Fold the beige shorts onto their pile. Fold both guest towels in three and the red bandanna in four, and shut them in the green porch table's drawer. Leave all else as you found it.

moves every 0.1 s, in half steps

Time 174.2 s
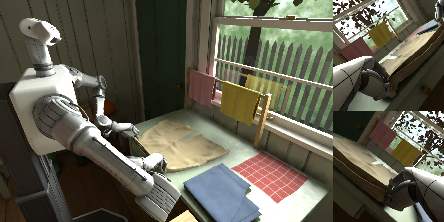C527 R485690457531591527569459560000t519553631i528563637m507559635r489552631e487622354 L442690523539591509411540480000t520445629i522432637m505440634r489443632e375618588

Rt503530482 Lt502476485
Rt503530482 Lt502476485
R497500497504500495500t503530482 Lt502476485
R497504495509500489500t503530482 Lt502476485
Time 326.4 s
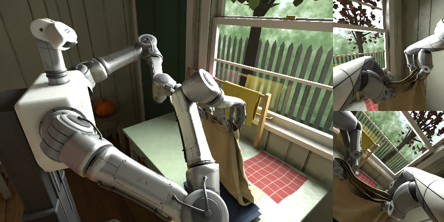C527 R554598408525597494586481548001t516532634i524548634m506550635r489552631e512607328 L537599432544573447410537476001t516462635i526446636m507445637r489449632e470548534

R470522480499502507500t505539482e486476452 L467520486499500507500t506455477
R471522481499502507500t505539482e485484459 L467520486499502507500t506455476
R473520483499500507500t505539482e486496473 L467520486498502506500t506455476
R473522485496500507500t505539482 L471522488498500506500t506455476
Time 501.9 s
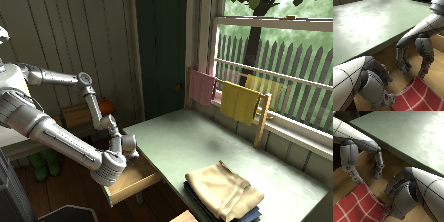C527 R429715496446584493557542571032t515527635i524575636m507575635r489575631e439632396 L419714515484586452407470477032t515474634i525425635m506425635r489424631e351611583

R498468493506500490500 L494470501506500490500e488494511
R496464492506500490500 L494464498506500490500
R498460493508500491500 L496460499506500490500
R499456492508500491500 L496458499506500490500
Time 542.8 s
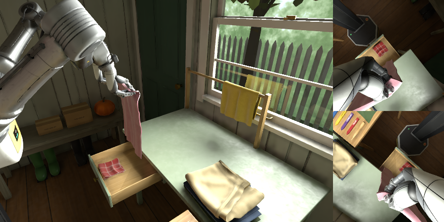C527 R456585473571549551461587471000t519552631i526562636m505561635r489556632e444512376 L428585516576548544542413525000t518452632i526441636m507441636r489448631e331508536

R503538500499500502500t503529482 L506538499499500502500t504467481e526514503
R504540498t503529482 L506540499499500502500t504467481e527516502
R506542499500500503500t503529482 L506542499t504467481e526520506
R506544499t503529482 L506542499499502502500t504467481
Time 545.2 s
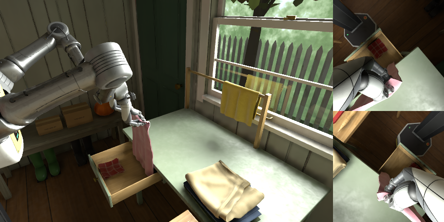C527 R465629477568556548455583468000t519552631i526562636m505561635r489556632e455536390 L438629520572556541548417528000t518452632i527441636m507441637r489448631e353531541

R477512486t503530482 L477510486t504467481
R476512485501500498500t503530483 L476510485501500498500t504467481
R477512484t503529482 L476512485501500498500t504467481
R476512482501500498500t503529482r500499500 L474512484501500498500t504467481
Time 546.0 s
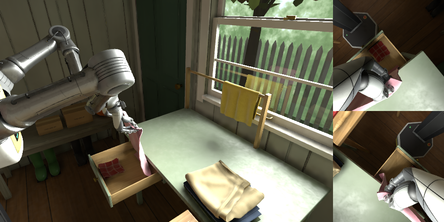C527 R456635471569553549457585469000t519552631i526562636m505561635r489556632e457540389 L428635514574553542546415527000t518452632i527441636m507440637r489448631e352536544

R474522484t503530482 L474522484503500497500t504467481
R476526482503500497500t503529482 L474526484t504467481
R474528484t503529482 L474528484501500496500t504467481
R473530483503500497500t503530482 L474528484t504467481
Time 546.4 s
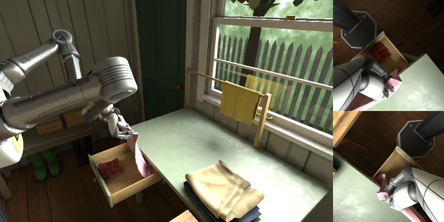C527 R451641468570551550459586470000t519552631i526562636m505561635r489556632e459546390 L423641511575551542544414525000t518452632i527441636m507440637r489448631e353542546

R473528483503500497500t503530482 L473528483503500497500t504467481
R473528483503500497500t503530482 L473528483503500497500t504467481
R476528482503500497500t503530482 L474528484501500496500t504467481
R476528482t503530482 L474528484501500496500t504467481
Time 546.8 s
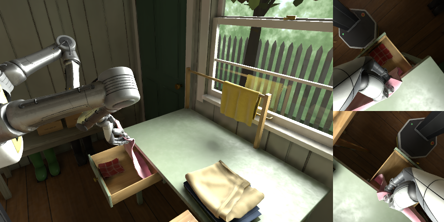C527 R445647464572548551461588472000t519552631i526562636m505561635r489556632e461553391 L418647508576548543542412524000t518452632i527441636m507440637r489448631e354549548

R474528484501500498500t503529482 L474528484503500497500t504467481
R474526484503500497500t503530482 L476526485t504467481
R474524484t503530482 L476526485501502498500t504467481e510526501
R476524482t503530482 L474524484t504467481
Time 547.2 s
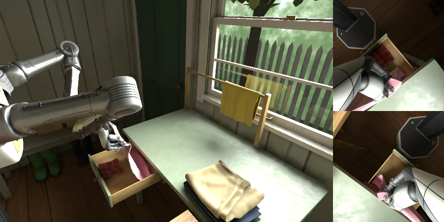C527 R441652461572546551462589473000t519552631i526562636m505561635r489556632e461560393 L414652505577547544540412523000t518452632i527441636m507440637r489448631e356556548

R476526482501500498500t503529482 L474524484501500498500t504467481
R477526484t503529482 L477524484t504467481
R476524485501500498500t503530482 L477524484500500497500t504467481
R477522486t503530482 L477524486t504467481
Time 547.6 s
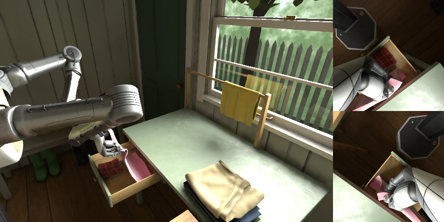C527 R436659458573545551463589474000t519552631i526562636m505561635r489556632e462568394 L408659501578545544539411522000t518452632i527441636m507440637r489448631e358564548

R480520486501498498500t503530482 L479520488501500498500t504467481
R483516489t503529482 L482516490t504467481
R486510491501500498500t503529482 L486510491501500498500t504467481
R492504494t503529482 L492506494t504467481
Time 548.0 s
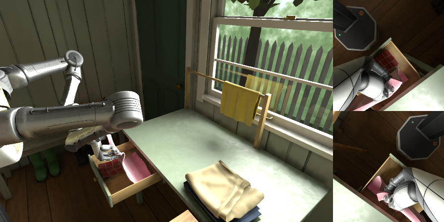C527 R433662456573544552464590474000t519552631i526562636m505561635r489556632e462573395 L405662499578544544539410522000t518452632i527441636m507440637r489448631e359569548

R497502497t503529482 Lt504467481
Rt503529482 Lt504467481
Rt503529482 Lt504467481
Rt503529482 Lt504467481
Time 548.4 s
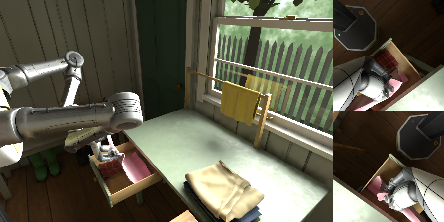C527 R432663456573544552464590475000t519552631i526562636m505561635r489556632e462573396 L405663499578544544538410522000t518452632i527441636m507440637r489448631e359570548

Rt503529482 Lt504467481
Rt503529482 Lt504467481
Rt503529482 Lt504467481
Rt503529482 Lt504467481
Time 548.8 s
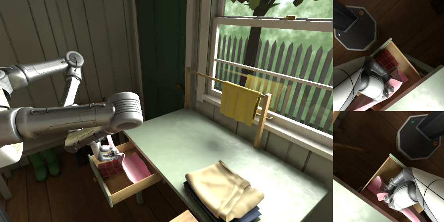C527 R432663456573544552464590475000t519552631i526562636m505561635r489556632e462573396 L405663499578544544538410522000t518452632i527441636m507440637r489448631e359570548

Rt503529482 Lt504467481
Rt503529482 Lt504467481
Rt503529482 Lt504467481
Rt503529482 Lt504467481
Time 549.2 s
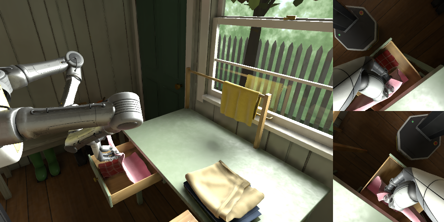C527 R432663456573544552464590475000t519552631i526562636m505561635r489556632e462573396 L405663499578544544538410522000t518452632i527441636m507440637r489448631e359570548

Rt503529482 Lt504467481
Rt503529482 Lt504467481
Rt503529482 Lt504467481
Rt503529482 Lt504467481
Rt503529482 Lt504467481
R502498501499500502500t503529482 L503498503t504467481
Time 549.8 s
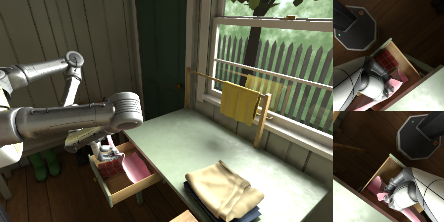C527 R432663456573544552464590475000t519552631i526562636m505561635r489556632e462573396 L405663499578544544538410522000t518452632i527441636m507440637r489448631e359570548

R509500505497500503500t503529482 L510500506497500503500t504467481
R516502508496500505500t503529482e500476500 L515502510498500506500t504467481
R519502511495500506500t503529482e497478500 L518502513496500507500t504467481
R523502514495500506500t503529482 L520502514495500506500t504467481
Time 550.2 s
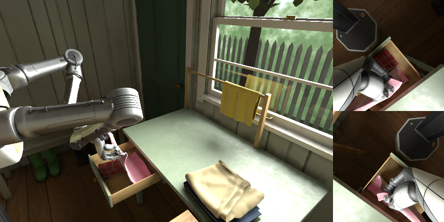C527 R436664458571549550461587472000t519552631i526562636m505561635r489555632e462570395 L408664501576548543542413524000t518452632i527441636m507440637r489448631e359567548

R523502514496500505500t503529482 L521502515496500505500t504467481
R521502515498500506500t503529482 L523504516498500506500t504467481
R523506514496500507500t503529482 L523506514498500506500t504467481
R523508514495500506500t503529482 L524508512496500507500t504467481
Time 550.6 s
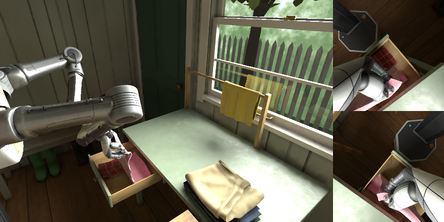C527 R441665461569553549457585469000t519552631i526562636m505561635r489555632e462567394 L414665505574553542546415526000t518452632i527441636m507440637r489448631e359564548

R521512512495500506500t503529482 L523512514496500507500t504467481
R523516514496500507500t503529482 L523516514495500506500t504467481
R523520514495498509500t503529482 L523520514494500508500t504467481
R523522514494498508500t503529482 L521522515495500509500t504467481
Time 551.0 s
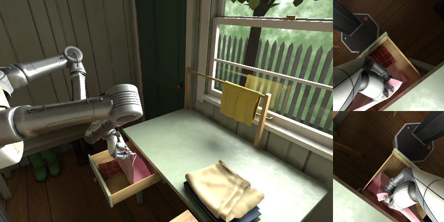C527 R446670465566559547452581466000t519552631i526562636m505561635r489555632e461567395 L419670508571558540551419529000t518452632i527441636m507440637r489448631e360563547

R523522514494500508500t503529482 L521522515495500509500t504467481
R523524514494500508500t503529482 L523522514496500507500t504467481
R521524512495500506500t503529482 L523522514496500507500t504467481
R521522512496500507500t503529482 L523522514495500509500t504467481
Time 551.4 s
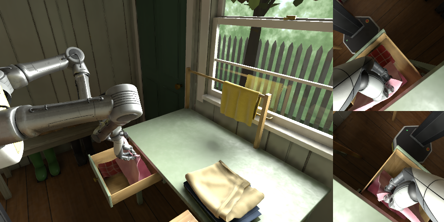C527 R451676468563564544448577463000t519553631i526562636m505561635r489555632e461568398 L424675511567564538556423531000t518452632i527441636m507440637r489448631e364564544

R523522514495500509500t503529482 L523522514495500509500t504467481
R523522514494500508500t503529482 L523522514496500507500t504467481
R520520514494500508500t503529482 L520522514496500507500t504467481
R523520514495500506500t503529482 L521520515495500509500t504467481
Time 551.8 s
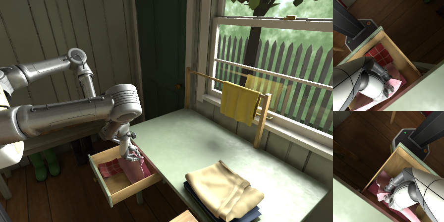C527 R456681471559570541443572460000t519553631i526562636m505561635r489555632e460569402 L429681515563569535560428534000t518452632i527441636m507440637r489448631e368564541

R523522514496500507500t503529482 L523520514494500508500t504467481
R523522514495500509500t503529482 L523522514496500507500t504467481e528510476
R523522514494500508500t503529482 L523522514496500507500t504467481e529512475
R523522514494498508500t503529482 L523520514496500507500t504467481
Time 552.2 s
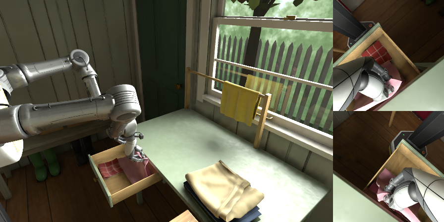C527 R462686474554574539439567457000t519553631i526562636m505561635r489555632e458571406 L434686518559574533564433536000t518452632i527441636m507440637r489448631e372566537

R521520512495500506500t503529482 L520520514495500509500t504467481
R521516512495500506500t503529482 L520518514495500509500t504467481
R518516510494500508500t503529482 L518516513496498507500t504467481
R514514509494500508500t503529482 L515514510496498507500t504467481
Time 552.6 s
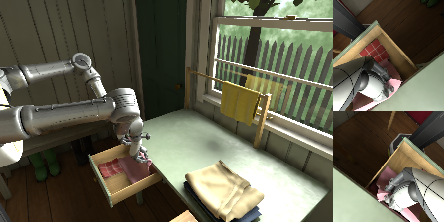C527 R466691477550579536436561454000t519553631i526562636m505561635r489555632e457575410 L439691521554579530568438539000t518452632i527441636m507440637r489448631e376570534

R512510507495500506500t503529482 L510510506496500507500t504467481
R507504504t503529482 L505506504498500506500t504467481
R500500500499500502500t503529482 Lt504467481
Rt503529482 Lt504467481
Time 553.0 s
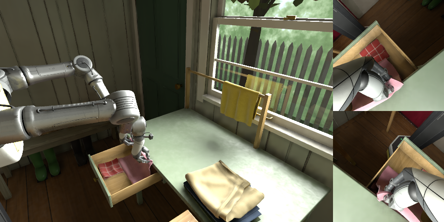C527 R468692478548581534434559453000t519553631i526562636m505561635r489555632e456578411 L440692522551581529570441540000t518452632i527441636m507440637r489448631e377573533

Rt503529482 Lt504467481
Rt503529482 Lt504467481
Rt503529482 L498498499t504467481
Rt503529482 Lt504467481
R497500497t503529482 L497500497t504467481
R491504495501500498500t503529482e496500507 L493504496t504467481
R486508491t503529482e498504506 L488508493501500498500t504467481e505508494
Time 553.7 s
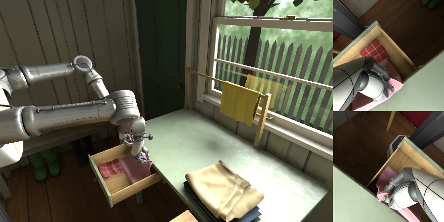C527 R467693478548581534434559453000t519553631i526562636m505561635r489555632e456577412 L440693521551581529570441540000t518452632i527441636m507440637r489448631e377573533

R485510490501500498500t503529482 L486510491501500496500t504467481e504502495
R485512487501500498500t503529482 L485512490t504467481
R482514487501500498500t503529482 L482516487501500498500t504467481
R479516488501500498500t503529482 L482516490501500498500t504467481
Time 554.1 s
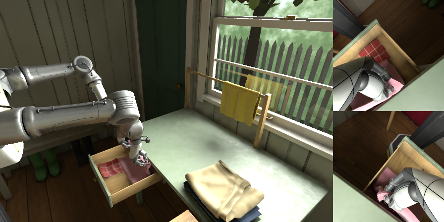C527 R464696476549580535435560454000t519553631i526562636m505561635r489555632e456578411 L437696519553580530569439539000t518452632i527441636m507440637r489448631e377573532

R480516486501500498500t503529482 L482516490501500498500t504467481
R480516486501500498500t503529482 L481516489501500498500t504467481
R480516486501500498500t503529482 L479516488501500498500t504467481e496524505
R476516485501498498500t503529482 L479516488500500497500t504467481e484530516
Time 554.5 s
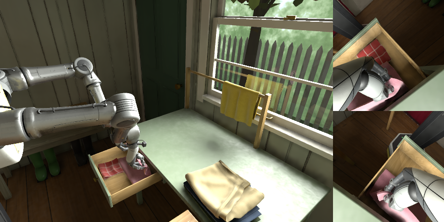C527 R460700473550579535436562455000t519553631i526562636m505561635r489555632e456581411 L434700517554579531568438539000t518452632i527441636m507440637r489448631e377576533

R476518485501498498500t503529482 L477518486500500497500t504467481e486534514
R476518485503500497500t503529482 L479518488503500497500t504467481e492528506
R476518485t503529482 L477518486t504467481
R477518484501500498500t503529482 L479518485500500497500t504467481
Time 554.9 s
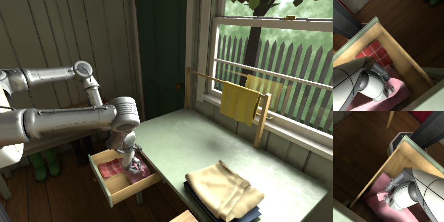C527 R455704471552577537437563455000t519553631i526562636m505561635r489555632e456584409 L429704515555577531568437538000t518452632i527441636m507440637r489448631e374581535

R479518485501500498500t503529482 L479516488500500497500t504467481
R479516485501500498500t503529482 L481516489t504467481
R480516486501500498500t503529482 L482516490501500498500t504467481
R482516487501500498500t503529482 L483516489503500497500t504467481
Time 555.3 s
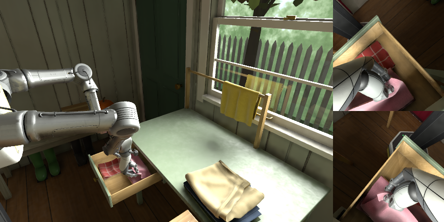C527 R451707468553577537438564456000t519553631i526562636m505561635r489555632e456588408 L426707513556577532567436538000t518452632i527441636m507440637r489448631e372585536

R482516487501500498500t503529482 L483516489t504467481
R482514487t503529482 L482514490500500497500t504467481
R483512489501498498500t503529482 L482514490500500497500t504467481
R485512490503498497500t503529482 L485512493503500497500t504467481
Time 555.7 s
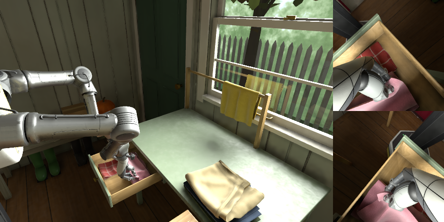C527 R448711466553576538438565456000t519553631i526562636m505561635r489555632e456592407 L423711510557575532565434538000t518452632i527441636m507440637r489448631e371589537

R489510491503500497500t503529482 L488510493t504467481
R492506494t503529482 L491508492t504467481
Rt503529482 Lt504467481
R497500497t503529482 Lt504467481
